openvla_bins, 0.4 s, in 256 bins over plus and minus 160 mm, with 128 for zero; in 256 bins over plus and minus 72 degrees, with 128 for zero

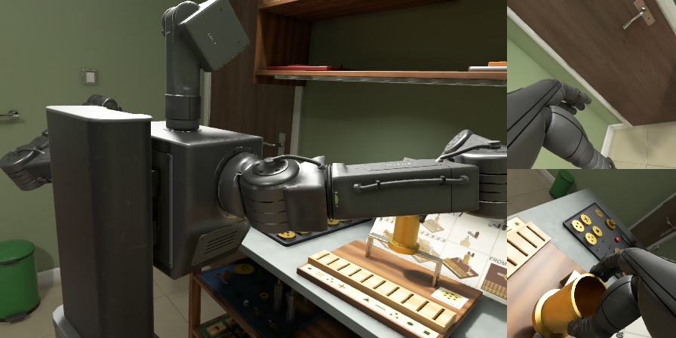R 384 112 836, -5 97 23, -64 -21 74, 50, tips 13 7 105, 20 69 105, 5 70 105, -8 34 52, -17 33 47. L -423 -97 1227, 5 84 54, -30 53 -79, 81, tips 13 10 103, 18 -89 104, 3 -90 105, -11 -90 102, -24 -88 86. Base. Camera 1304, 6 -97 -24

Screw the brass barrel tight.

128 128 129 124 204 146 110 128 128 128 128 128 128 128 128 128 128 128 126 127 128 126 128 128 128 128 128 128 255 128 128 128 128 128 128 128 128 128 128 128 128 128 128 128 128 128 128
